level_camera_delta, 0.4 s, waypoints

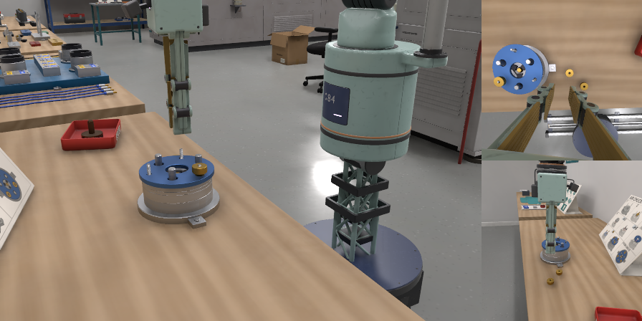R -119 259 866, 0 100 -1, -30 1 95, 34. Camera 1231, 0 37 93, 100 1 0

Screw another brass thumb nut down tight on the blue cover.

R480556560501433501500
